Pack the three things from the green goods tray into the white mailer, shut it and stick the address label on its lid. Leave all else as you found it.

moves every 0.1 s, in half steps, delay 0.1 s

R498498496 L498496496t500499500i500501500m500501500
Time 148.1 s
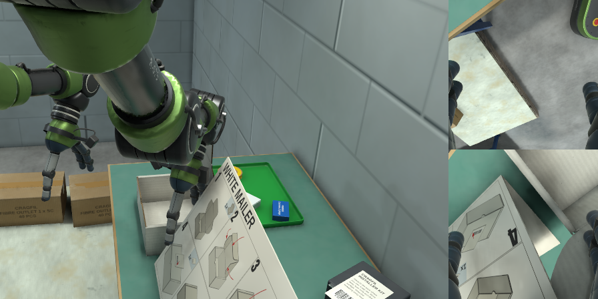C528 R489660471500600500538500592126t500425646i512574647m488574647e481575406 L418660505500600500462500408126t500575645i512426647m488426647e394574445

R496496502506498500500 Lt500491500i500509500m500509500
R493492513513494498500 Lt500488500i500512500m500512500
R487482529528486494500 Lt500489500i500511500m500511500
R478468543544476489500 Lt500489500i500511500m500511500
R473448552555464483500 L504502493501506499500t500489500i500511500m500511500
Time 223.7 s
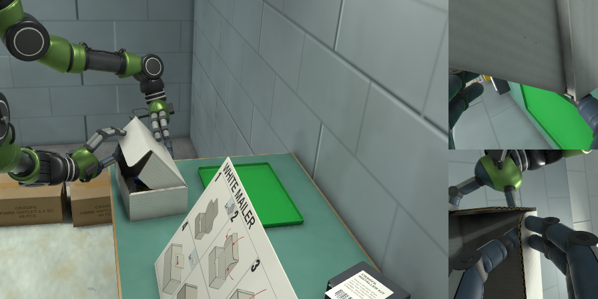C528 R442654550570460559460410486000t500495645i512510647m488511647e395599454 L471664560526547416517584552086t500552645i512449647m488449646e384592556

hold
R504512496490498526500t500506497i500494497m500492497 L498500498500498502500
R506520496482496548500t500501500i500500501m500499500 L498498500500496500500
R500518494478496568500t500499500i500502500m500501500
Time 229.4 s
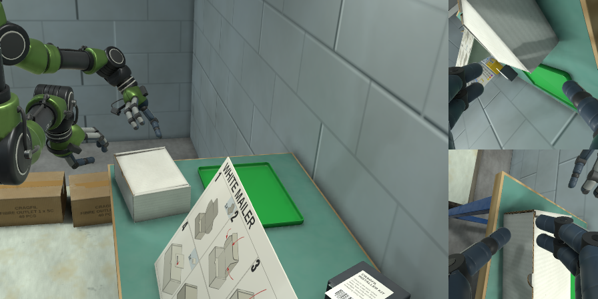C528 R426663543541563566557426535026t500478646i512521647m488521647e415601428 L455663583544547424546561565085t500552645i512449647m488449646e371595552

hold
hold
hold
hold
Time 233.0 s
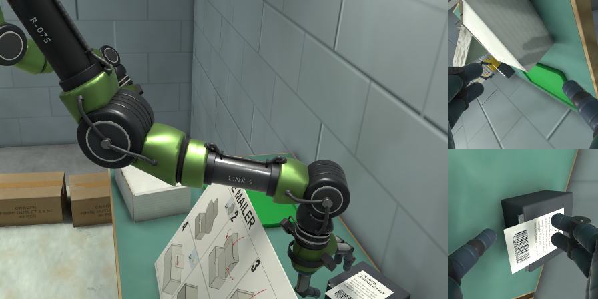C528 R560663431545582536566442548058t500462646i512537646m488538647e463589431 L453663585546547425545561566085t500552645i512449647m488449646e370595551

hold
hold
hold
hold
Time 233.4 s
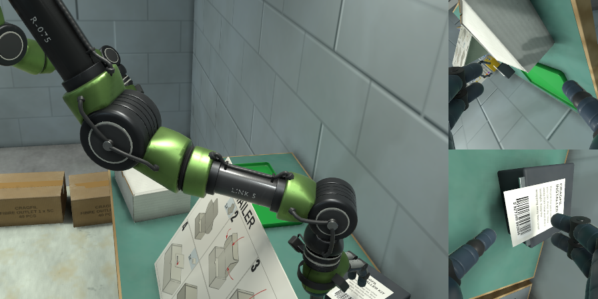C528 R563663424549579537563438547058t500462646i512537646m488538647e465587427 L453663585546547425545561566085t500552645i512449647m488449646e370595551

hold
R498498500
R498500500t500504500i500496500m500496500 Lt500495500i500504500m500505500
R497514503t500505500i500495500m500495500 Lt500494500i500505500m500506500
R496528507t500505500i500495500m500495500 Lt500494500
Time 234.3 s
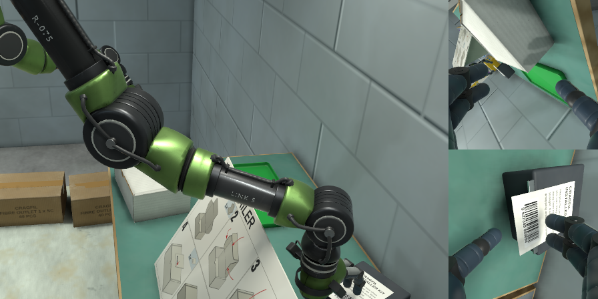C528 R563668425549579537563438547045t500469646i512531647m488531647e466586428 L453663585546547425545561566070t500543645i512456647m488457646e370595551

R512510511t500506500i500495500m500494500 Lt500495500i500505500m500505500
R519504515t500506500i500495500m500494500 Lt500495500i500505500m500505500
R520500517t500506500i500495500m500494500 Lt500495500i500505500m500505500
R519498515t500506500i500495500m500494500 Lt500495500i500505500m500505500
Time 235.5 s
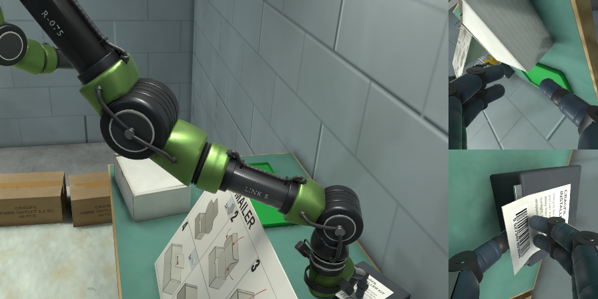C528 R568670428549579537563438547010t500489646i512514647m488518647e472583428 L453663585546547425545561566037t500527645i512472647m488473646e370595551

R493482496i500495500 Lt500495500i500505500m500505500
R492484498t500498500i500495500 Lt500495500i500505500m500505500
R494490499i500495500 Lt500495500i500505500m500505500
Rt500505498i500497498m500495498 Lt500496500i500505500m500505500
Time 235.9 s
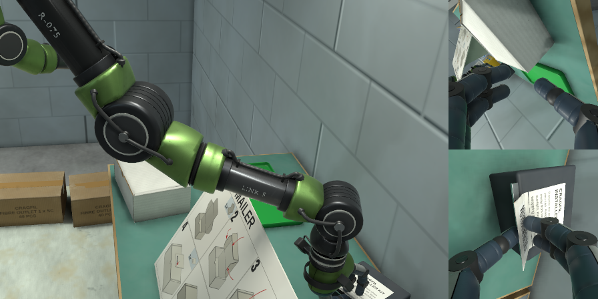C528 R567667428549579537563439547006t500490645i512508647m488518647e470584428 L453663585546547425545561566024t500520645i512479647m488479646e370595551

Rt500512495i500493496m500490497 Lt500495500i500505500m500505500
Rt500516492i500490494m500487495 Lt500495500i500505500m500505500
Rt500512494i500489495 Lt500495500i500505500m500505500
Rt500510495i500486494m500494498 Li500505500m500505500
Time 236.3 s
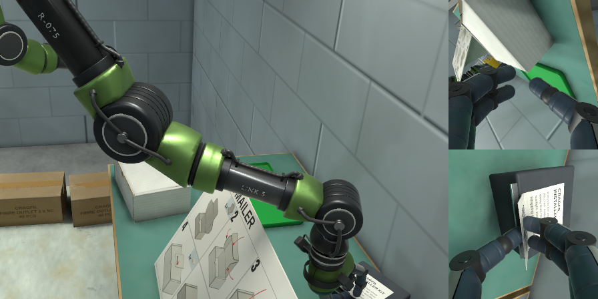C528 R567666428549579537563438547000t500495644i512508646m488510644e469584428 L453663585546547425545561566012t500514645i512484647m488485646e370595551

R496492499 Lt500498499i500503499m500502499
R496486499 Lt500493497i500506498m500505498
R496476499 Lt500498500i500502500m500501500
R496466499 Lt500496499i500504499m500504499
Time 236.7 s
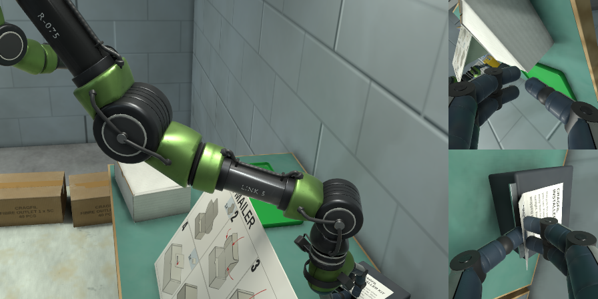C528 R567666428549579537563438547000t500495644i512507646m488508644e469585428 L453663585546547425545561566003t500510644i512489646m488490646e370595551

R496454499 Lt500493497i500506498m500506498
R496446499 Lt500503501i500499501m500499501
R496438499
R494434499
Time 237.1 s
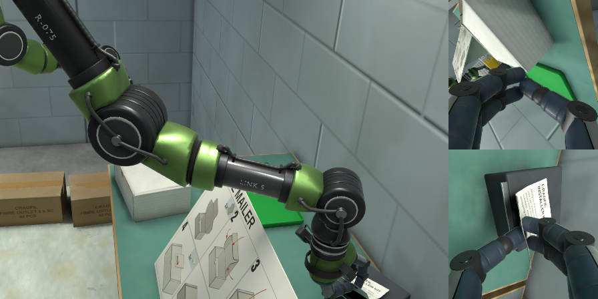C528 R567660427549579537563438547000t500495644i512506646m488510645e467586429 L453663585546547425545561566000t500505643i512494645m488493645e370595551

R496430499
R496432499t500509496i500489495m500493497
R496444499
R494458499
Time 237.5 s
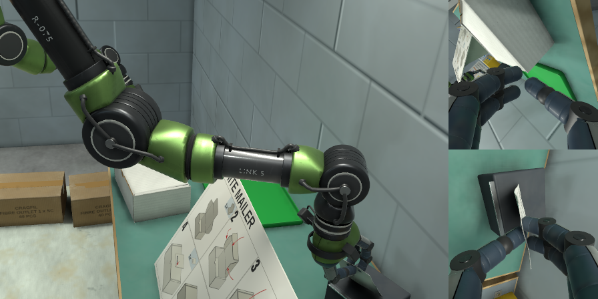C528 R566649427549579537563438547000t500495644i512506646m488510645e465587429 L453663585546547425545561566003t500510645i512490647m488490646e370595551

R494474499
hold
hold
hold
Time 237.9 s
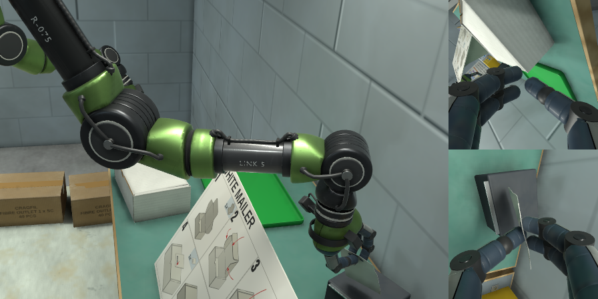C528 R566644427549579537563439547000t500495644i512506646m488510645e464588429 L453663585546547425545561566003t500510645i512490647m488490646e370595551

hold
hold
R498498501
R497496503m500492496 L494498501
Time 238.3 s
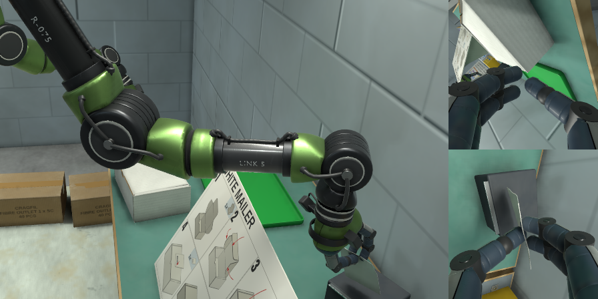C528 R566644427549579537563438547000t500495644i512506646m488510645e464588429 L453663585546547425545561566003t500510645i512490647m488490646e370595551

hold
hold
L496500501
hold
hold
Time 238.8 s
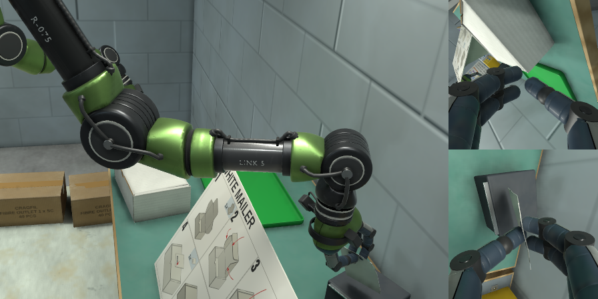C528 R566644427549579537563438547000t500495644i512506646m488509644e464588429 L452663585546547425545561566003t500510645i512490647m488490646e369595551

hold
R490492522500502498500 L504496493502502500500
R482486549499506498500 L509494482506506499500
R469476593497510495500 L522488462513512499500
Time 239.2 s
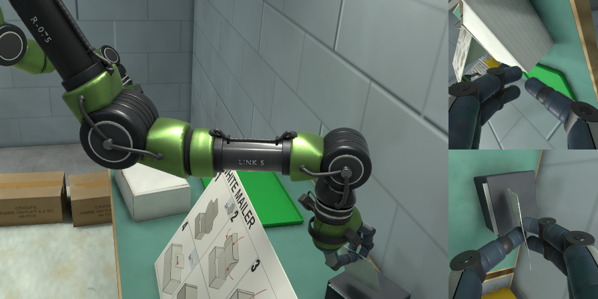C528 R566643429550579537563438547000t500495644i512506646m488509644e464588429 L453663585546547425545560566003t500510645i512490647m488490646e369595551

R457466625496514493500 L530484446517518498500
R447460650496516491500 L540478428521522499500
R441456658496518491500 L545474416525526498500
R438456662497518489500 L547472409527526498500
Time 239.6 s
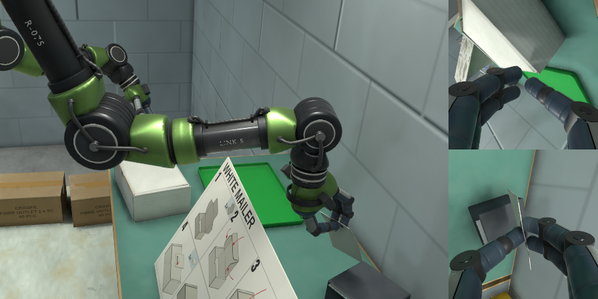C528 R559638448555577531564437543000t500495644i512506646m488509644e455593436 L458660576539554426552554566003t500510645i512490647m488490646e370596547

R434458659498518489500 L548472407530528497500
R425464657499518487500 L547472411528526496500
R417468653499518485500t500508497m500492496 L540474419526524496500
R404478647500518482500 L532478438519518497500
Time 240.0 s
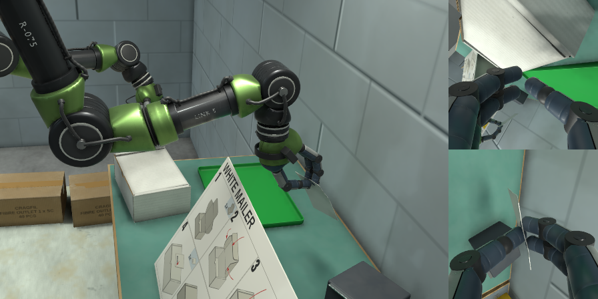C528 R549632473563574523565434537000t500495644i512506646m488509644e444596444 L466657562528566430562543566003t500510645i512490647m488490647e370597540

R393486641503516480500 L519484455513512497500
R381500632504514476500 L511490474
R372510621507510473500
R360522608510508469500
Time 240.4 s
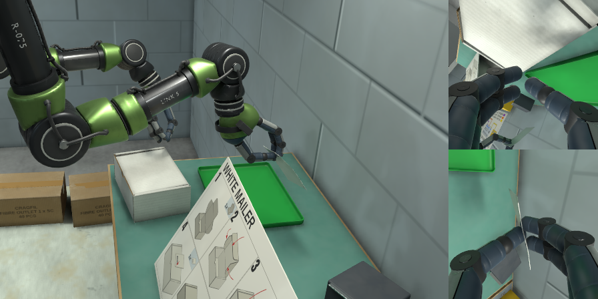C528 R532630496573566517560426531000t500494644i512506646m488509644e432599446 L470654555524571434567537564003t500510645i512490647m488490647e370598537

R353530596510504467500
R348536584512500466500
R346542573514496466500
R344546565516492469500
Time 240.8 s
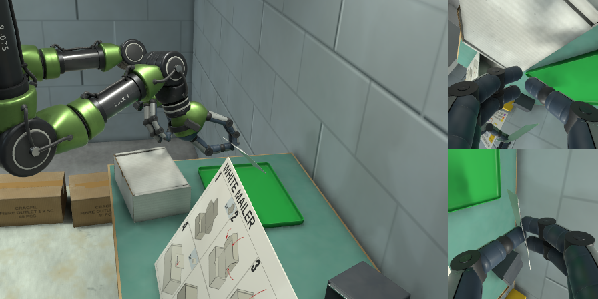C528 R509635511584551517546415526000t500494644i512506646m488509644e419601439 L470654555524571434567537564003t500510645i512490647m488490647e370598537

R341548560517490471500
R340550557519488474500
R340550556521488474500
R341552554522488477500
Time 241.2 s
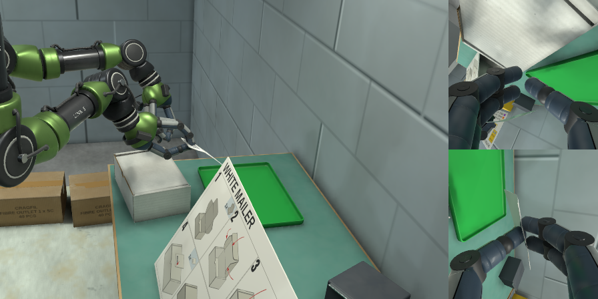C528 R483642521590535525531407519000t500494644i512506646m488509644e414600428 L470654555524571434567537564003t500510645i512490647m488490647e370598537

R347548551522486479500
R368540542519486482500
R399530533515488487500
R438518520
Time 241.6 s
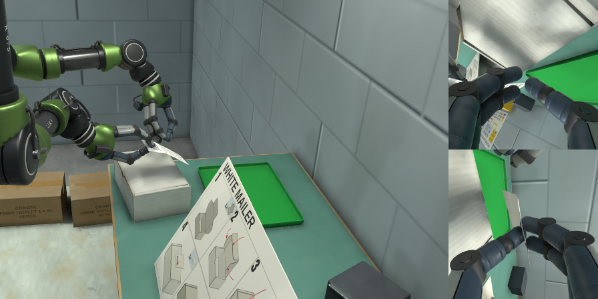C528 R462648528592522534519402510000t500494644i512506646m488509644e417600427 L470654555524571434567537564003t500510645i512490647m488490647e370598537

R469508509505496497500
hold
R498500500
hold
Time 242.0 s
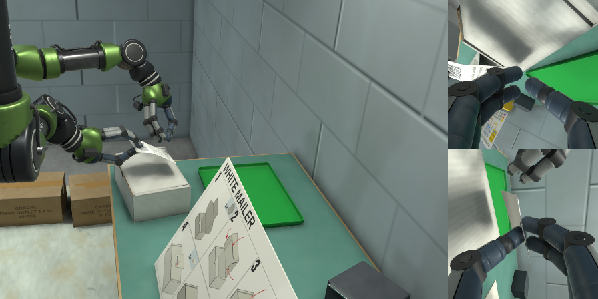C528 R454650531591517537516402507000t500494644i512506646m488509644e418601429 L470654555524571434567537564003t500510645i512490647m488490647e370598537

hold
Rm500491496
hold
R499500498
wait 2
R501514494506494501500
R505526489511490505500
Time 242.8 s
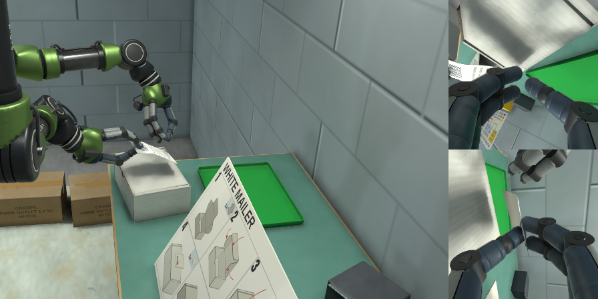C528 R454651531591518538516402507000t500494644i512506646m488509644e418601429 L470654555524571434567537564003t500510645i512490647m488490647e370598537

R505536489509490504500 L500502490
R504536493505492505500 L501506480
R501534496500496510500 L505514462
R499530498494498517500 L508522450
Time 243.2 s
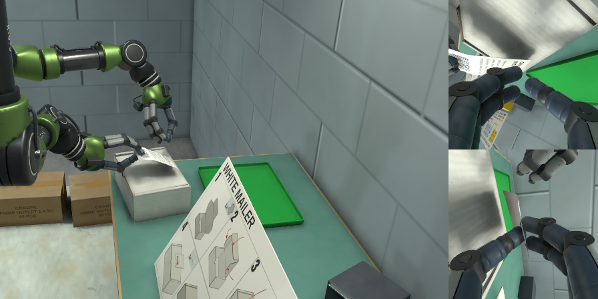C528 R455655530589518543518402503000t500494644i512506646m488509644e418600426 L470655554524571434567537564003t500510645i512490647m488490647e370598536

R497524497489498526500 L511526439
R496520499486498532500 L511528437
R499516498482498539500 L511528439
R499514498480498540500 L509528449
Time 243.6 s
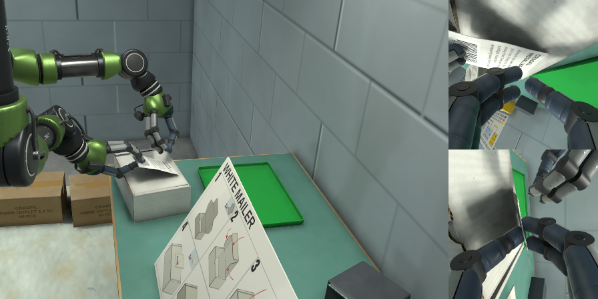C528 R455660530586527543527404507000t500494644i512506646m488509644e417600425 L471658546524571434567537564003t500511645i512490647m488490647e369598534

R500510500482498541500 L505528464
R500508502485496535500 L501528480
R500504502490498524500 L498528489
R498500501 L497528495
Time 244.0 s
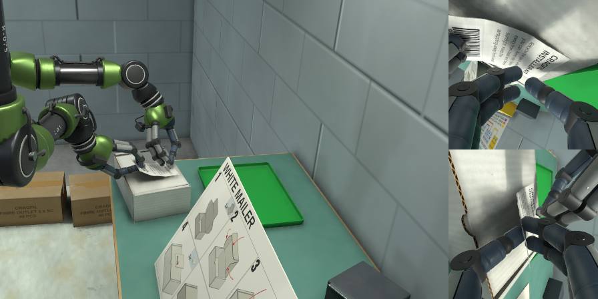C528 R455663529576552539549415518000t500494644i512506646m488509644e416600427 L473663538524571434567537564003t500511645i512490647m488490647e369598533

L497524497
R498498500500500502500 L496518499
Lt500502501
L495512497t500503502
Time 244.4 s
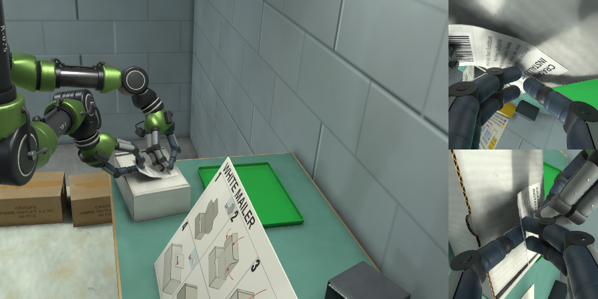C528 R455663530573557538554418520000t500494644i512506646m488508644e416600427 L473666538525570433567537564002t500508644i512489647m488490647e370598533

Lt500504502i500501500
Lt500505502
Lt500506502
Lt500507503i500502500
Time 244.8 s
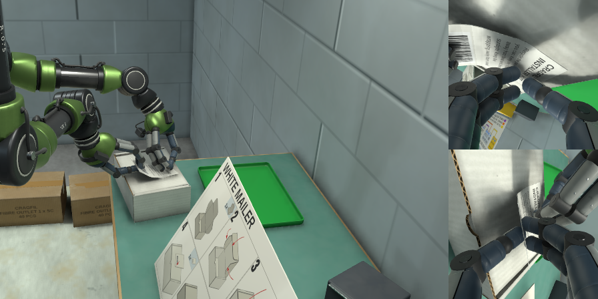C528 R455663530572557538554418520000t500494644i512506646m488508644e416600428 L473667538525570433567537564001t500508644i512489647m488490647e370598533

Rt500504499i500494498m500496498
Rt500501500i500499500m500499500 Lt500508503i500503500
R500498498t500498500i500501500m500502500 Lt500509503
Rt500497500i500503500m500503500 Li500503499
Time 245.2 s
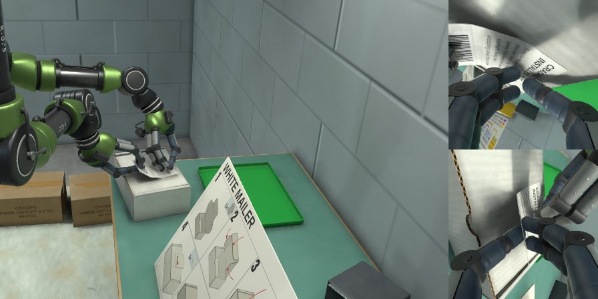C528 R455663530572557538554418520000t500494645i512506647m488508644e416600428 L473666538525570433567537564001t500508644i512489647m488490647e370598533

Rt500496500i500504500m500504500 Lt500510503
Rt500490500i500510500m500509501
R500498500t500488500i500509500m500508502 Lt500511504
Rt500488500i500507500m500505502
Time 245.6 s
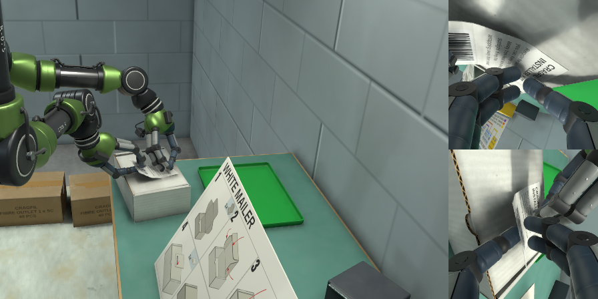C528 R455663529572557538554418520006t500489645i512511647m488513644e416600427 L473666538525570433567537564002t500508644i512489647m488490647e370598533

Rt500492500 Lt500512504
Rt500495500 Li500503499
Rt500498500 Lt500513505
hold
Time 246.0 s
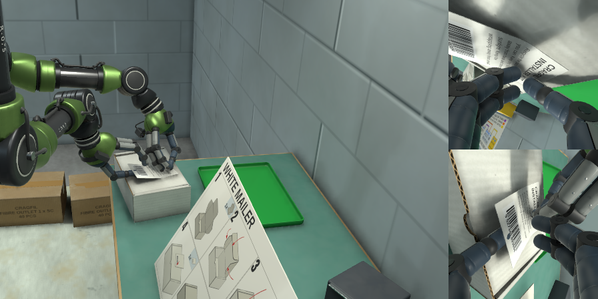C528 R455663530573557538554418520024t500477645i512517647m488518646e416600428 L473666538525570433567537564002t500509644i512489647m488490647e370598533

R496498499t500501500 Lt500514505
R494500499t500502500
R491500496t500503500 Lt500515505i500503500
R489500495t500503500
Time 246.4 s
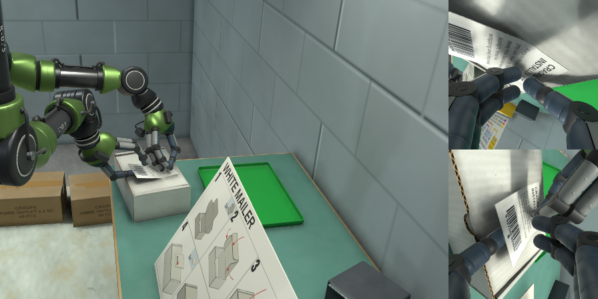C528 R455663530573557538554418520023t500477645i512518647m488518646e416600428 L473666538525570433567537564001t500509644i512490646m488490647e370598533

R487498495t500503500 Lt500516505
R485498494 Lt500516505
R485498492 Lt500517505
R483498492
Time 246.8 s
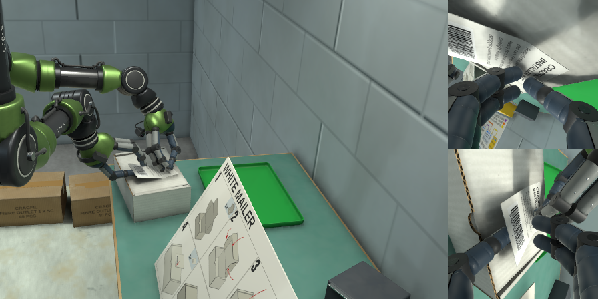C528 R454663529573557538553418520020t500481646i512518647m488518646e416600427 L473666538525570433567537564001t500509645i512490647m488490647e370598533

R482498491t500501499 Lt500518505
R482498491 Lt500518506i500502499
R482498491
R482498491 Lt500518505
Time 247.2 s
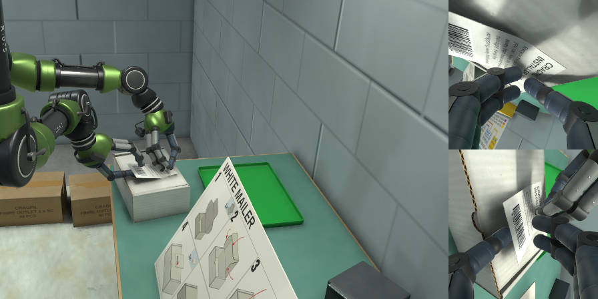C528 R453663529573557538553418520019t500481646i512518647m488518646e416600426 L473666538525570433567537564002t500510645i512491647m488490647e370598533

R483498492t500500499 Li500499500
R483498492 Lt500518505
R485498492 L495514495501502502500t500518505
R483498492 Lt500519505i500498501
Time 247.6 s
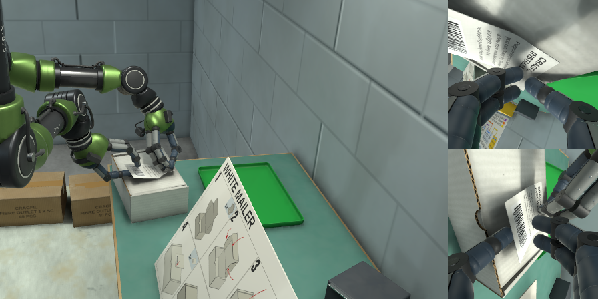C528 R451663528573557538553418520019t500481646i512518647m488518646e416600425 L473666538525570433567536564002t500510645i512491646m488490647e370598533

R482498491
R482496491
R482492491 L495514497t500519505
R472480487501500496500 L495504497
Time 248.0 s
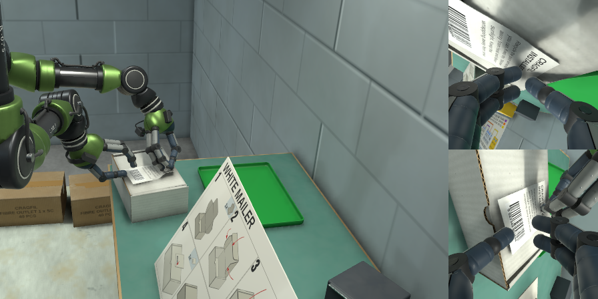C528 R448663526573557538554418520019t500481645i512518647m488518646e417600424 L473666538525571434568536564004t500511646i512490647m488490647e370598533

R461468482502500492500 L493494496
R447450475504502491500 L483482492
R437434470505502489500 L470474487
R437428470505502489500 L448478479t500508502
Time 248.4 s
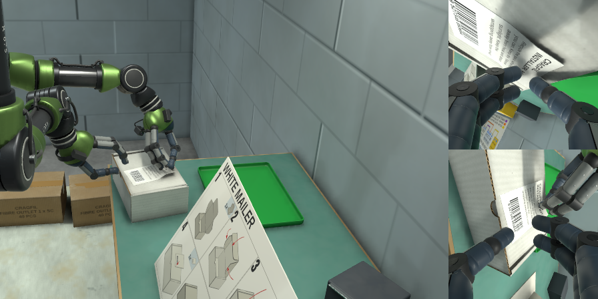C528 R443658524574555539551416520019t500481645i512518647m488518646e418600421 L472665538524571434568537564011t500518648i512490647m488490647e369599532

R445434474505500489500 L429484472t500500499
R463454483 L427500470t500487497
R480476491503500495500 L440512475t500486496
L465522485t500488497
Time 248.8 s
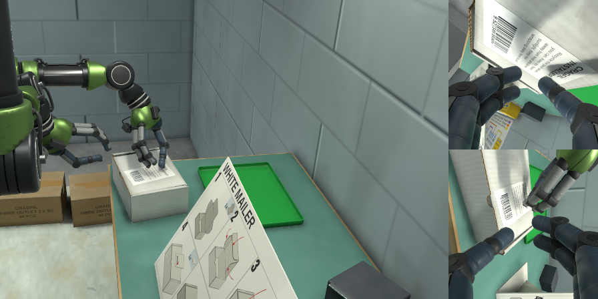C528 R434648520577549540547413517019t500481645i512518647m488518646e422599418 L463662534524571434567537564016t500523649i512490647m488490647e359600528

L483526494t500494498
L494528499
L498524500
L499516498
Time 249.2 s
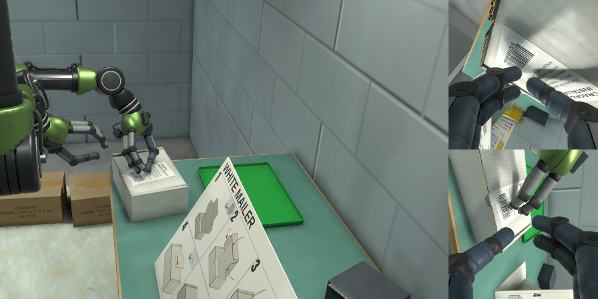C528 R433647519578548540546413516019t500481645i512518647m488518646e423599417 L459666532524571434568537564005t500512646i512490647m488490647e355601527

hold
hold
L493508496t500503501
L495496497t500504502i500501500
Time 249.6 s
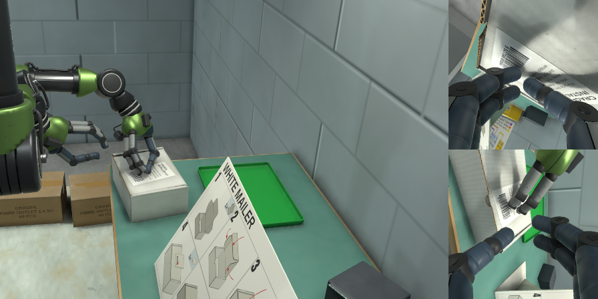C528 R433647519578548540546413516019t500481645i512518647m488518646e423599417 L459667533525571434568536564002t500509644i512490647m488490647e356601527

L495482497
L495464497t500504502
L497454497
L499462498t500500499
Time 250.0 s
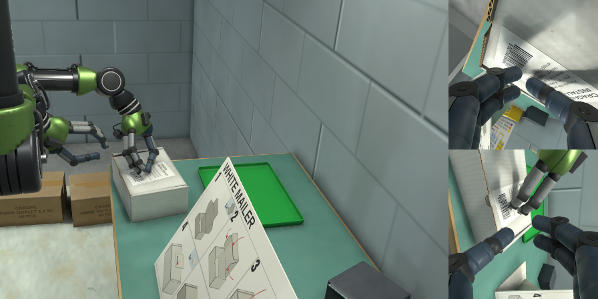C528 R433647519578548540546413516019t500481645i512518647m488518646e423599417 L459665532524571434568537564005t500512646i512490647m488490647e355601527

L499478498t500499499
hold
Lt500499500
hold
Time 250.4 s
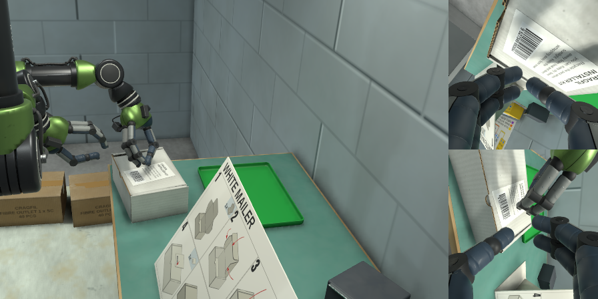C528 R433647519578548540546413516019t500481645i512518647m488518646e423599417 L459660532524571434568537564004t500512645i512490647m488490647e354601526

L498498500
R499498496t500491500i500509500m500509500 L494492507t500508500i500491500m500491500
R500496492t500482500i500518500m500517500 L489482518t500517500i500483500m500483500
R499490485t500476500i500524500m500524500 L481466536t500523500i500480500m500479500
